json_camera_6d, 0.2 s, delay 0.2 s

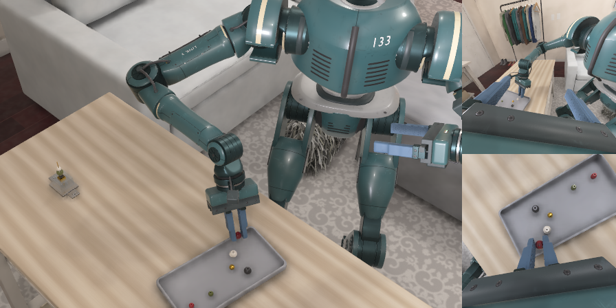R 17 183 1339, 14 92 36, -95 23 -23, 16. L 313 -33 1153, -87 -13 48, 49 -33 81, 110. Base. Camera 1119, 0 -71 -70
{"right": {"position": [0.017, 0.183, 1.339], "rotation": [0.292, 0.306, -0.906, -0.946, 0.230, -0.228], "gripper": 0.016}, "left": {"position": [0.313, -0.033, 1.153], "rotation": [-0.051, -0.937, -0.346, 0.491, -0.325, 0.808], "gripper": 0.110}, "base": [0.000, 0.000, 0.000]}

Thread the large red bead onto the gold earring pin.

{"right": {"position": [-0.005, 0.162, 1.331], "rotation": [0.221, 0.321, -0.921, -0.969, 0.176, -0.172], "gripper": 0.013}, "left": {"position": [0.313, -0.033, 1.153], "rotation": [-0.051, -0.937, -0.346, 0.491, -0.325, 0.808], "gripper": 0.110}, "base": [0.000, 0.000, 0.000]}
